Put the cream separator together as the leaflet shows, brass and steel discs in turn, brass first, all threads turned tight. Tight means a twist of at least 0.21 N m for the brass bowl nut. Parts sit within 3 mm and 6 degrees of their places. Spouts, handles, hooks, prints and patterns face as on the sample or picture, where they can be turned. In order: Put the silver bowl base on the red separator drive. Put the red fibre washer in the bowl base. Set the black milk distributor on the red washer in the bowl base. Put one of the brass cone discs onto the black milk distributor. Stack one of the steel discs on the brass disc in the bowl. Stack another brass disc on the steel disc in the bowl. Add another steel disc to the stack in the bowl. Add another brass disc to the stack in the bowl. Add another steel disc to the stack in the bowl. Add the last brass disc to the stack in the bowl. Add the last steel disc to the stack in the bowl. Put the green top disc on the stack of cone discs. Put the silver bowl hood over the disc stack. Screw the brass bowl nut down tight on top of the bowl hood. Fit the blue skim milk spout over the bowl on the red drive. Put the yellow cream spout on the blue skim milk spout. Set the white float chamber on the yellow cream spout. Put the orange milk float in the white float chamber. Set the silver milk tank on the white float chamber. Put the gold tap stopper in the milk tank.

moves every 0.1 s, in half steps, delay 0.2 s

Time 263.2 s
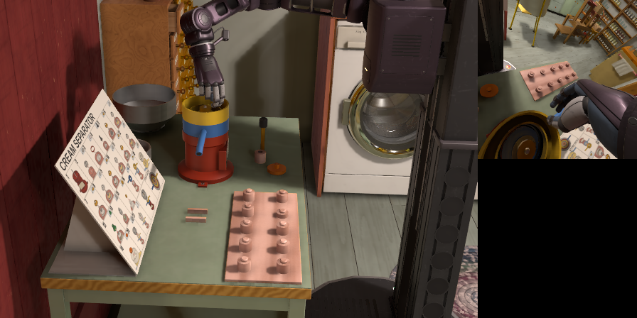C527 R484672655499598518539517409014t513526604i520552605m505552605r492534555l482533550e518616715

B495490539
B495488548
B493486557
B493484563
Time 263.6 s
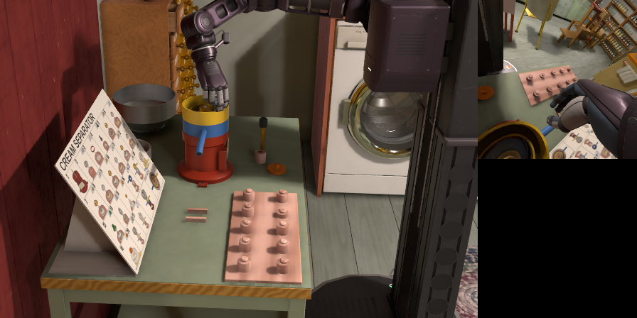C527 R486672647497598518547517413014t513526604i520552605m505552605r492534555l482533550e515616710

B492483569
B491481575
B491480579
B491479581
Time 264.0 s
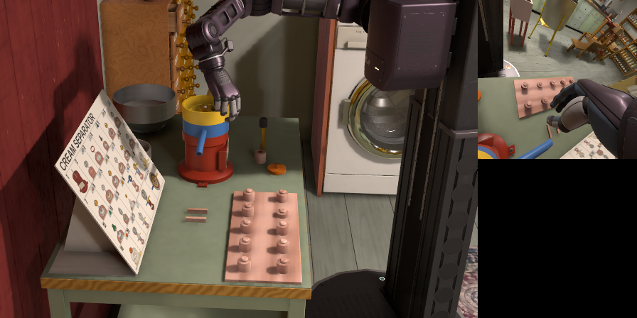C527 R493672631494598517563517424014t513526604i520552605m505552605r492534555l482533550e510616699

B491479584
B491480582
B491480582
B491480580
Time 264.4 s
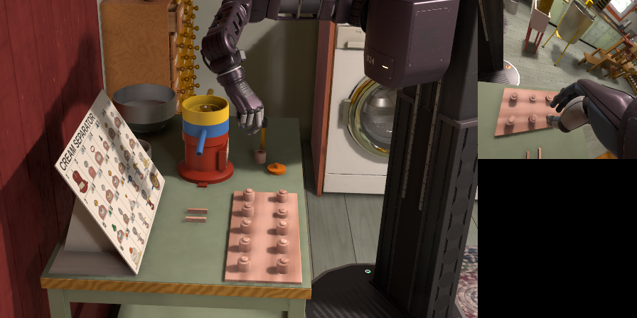C527 R506672613490598515579517441014t513526604i520552605m505552605r492534555l482533550e506616683

B491481576
B491482572
B492484565
B493486558
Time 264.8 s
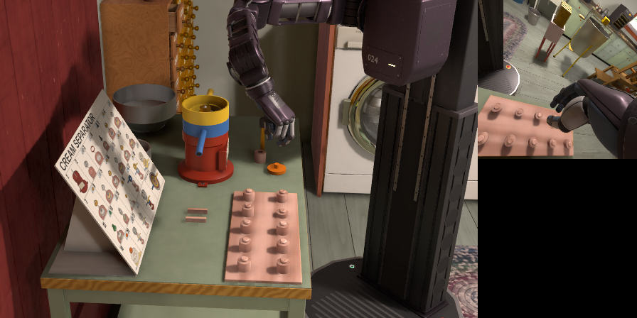C527 R522672599487598512590517461014t513526604i520552605m505552605r492534555l482533550e506616666

B495488550
B495490541
B496492531
B497494521
